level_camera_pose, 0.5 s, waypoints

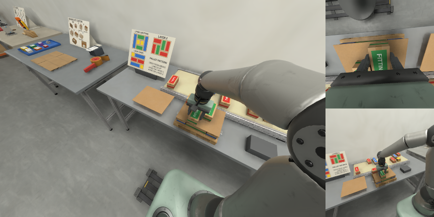R 176 479 345, 0 100 0, -86 0 51, 56. Base. Camera 550, 0 78 63, 100 0 0
R544620336500600500414500551056 B500500500

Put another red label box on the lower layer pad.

R544614337500600500414500551065
